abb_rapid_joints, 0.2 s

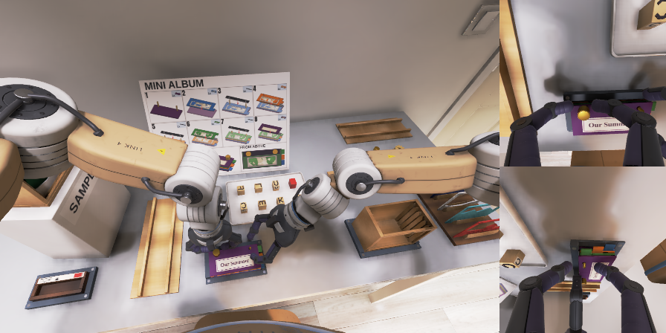R joints 70 26 -103 102 -39 -7 -30, 306 -25 37, -7 58 -81, -99 -10 1, 33, tips 0 -24 146, 0 25 146. L joints 86 -2 -118 96 -63 -8 -76, 307 69 21, 2 0 -100, 10 -99 0, 24, tips 0 20 130, 0 -21 131. Torso joints 600. Base. Camera 98 -6 604, 63 -3 -78, -5 -100 0
T_ROB_R: MoveAbsJ [69.6,26.2,-102.5,102.3,-39.4,-6.6,-29.7], vmax, fine, tool0;
T_ROB_R: g_MoveTo 33.1;
T_ROB_R: Set_thumb [0.0,-24.4,146.1];
T_ROB_R: Set_index [0.0,25.4,146.2];
T_ROB_L: MoveAbsJ [86.5,-2.1,-117.7,96.3,-63.2,-8.0,-76.4], vmax, fine, tool0;
T_ROB_L: g_MoveTo 24.5;
T_ROB_L: Set_thumb [0.0,20.3,130.1];
T_ROB_L: Set_index [0.0,-20.8,131.1];
Set_torso [600.4];
Set_base [0.0,0.0,0.0];

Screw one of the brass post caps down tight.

T_ROB_R: MoveAbsJ [69.0,26.2,-102.9,102.5,-39.0,-8.0,-30.2], vmax, fine, tool0;
T_ROB_R: g_MoveTo 36.8;
T_ROB_R: Set_thumb [0.0,-23.9,146.2];
T_ROB_R: Set_index [0.0,28.3,147.7];
T_ROB_L: MoveAbsJ [82.9,-0.8,-113.2,97.0,-67.9,-10.7,-48.4], vmax, fine, tool0;
T_ROB_L: g_MoveTo 22.9;
T_ROB_L: Set_thumb [0.0,20.2,130.2];
T_ROB_L: Set_index [0.0,-19.1,130.3];
Set_base [-0.1,0.0,0.0];
